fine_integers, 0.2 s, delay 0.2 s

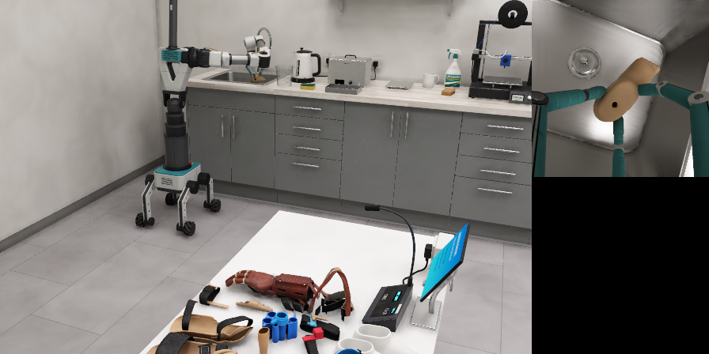R 677 -322 190, 41 0 -91, -19 -98 -8, 43, tips 0 -28 199, 26 13 198, -24 11 198. Base. Camera -3180 -1826 930, 88 32 -35, 35 -94 0
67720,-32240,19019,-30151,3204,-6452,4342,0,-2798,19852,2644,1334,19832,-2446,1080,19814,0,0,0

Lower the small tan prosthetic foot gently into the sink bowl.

69701,-32521,9129,-30848,2520,-5290,2842,0,177,18903,798,-1113,18938,-894,-1138,19016,2,1,0
